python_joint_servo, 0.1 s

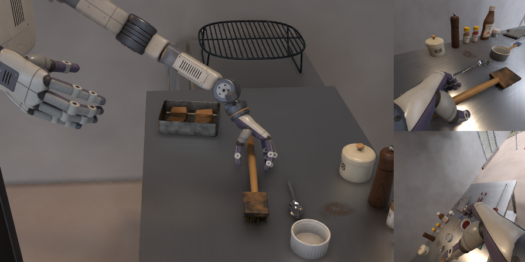R joints 49 104 -43 135 -127 34 -45, 500 -330 496, 61 68 -40, 71 -70 -12, 96, tips 15 -12 123, 21 106 124, 4 106 125, -13 107 122, -28 104 102. L joints 46 23 -54 43 80 -30 14, 708 175 34, 0 -58 -82, -99 -11 8, 61, tips 14 -9 124, 21 -85 125, 4 -85 125, -12 -92 121, -27 -89 109. Torso joints 922. Base. Camera 891 -1011 883, -24 81 -53, 96 28 0
right.servo_j([0.855, 1.816, -0.749, 2.353, -2.211, 0.587, -0.792])
right.gripper.move(0.096)
right.move_thumb(0.015, -0.012, 0.123)
right.move_index(0.021, 0.106, 0.124)
right.move_middle(0.004, 0.106, 0.125)
right.move_ring(-0.013, 0.107, 0.122)
right.move_little(-0.028, 0.104, 0.102)
left.servo_j([0.805, 0.402, -0.945, 0.752, 1.402, -0.526, 0.244])
left.gripper.move(0.061)
left.move_thumb(0.014, -0.009, 0.124)
left.move_index(0.021, -0.085, 0.125)
left.move_middle(0.004, -0.085, 0.125)
left.move_ring(-0.012, -0.092, 0.121)
left.move_little(-0.027, -0.089, 0.109)
torso.move(0.922)
base.move(0.000, 0.000, 0.000)

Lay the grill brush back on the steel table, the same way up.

right.servo_j([0.855, 1.816, -0.754, 2.355, -2.219, 0.586, -0.787])
left.servo_j([0.823, 0.471, -0.982, 0.860, 1.369, -0.553, 0.352])
left.gripper.move(0.064)
left.move_thumb(0.015, -0.009, 0.124)
left.move_index(0.021, -0.086, 0.125)
left.move_middle(0.004, -0.087, 0.125)
left.move_ring(-0.013, -0.088, 0.122)
torso.move(0.923)
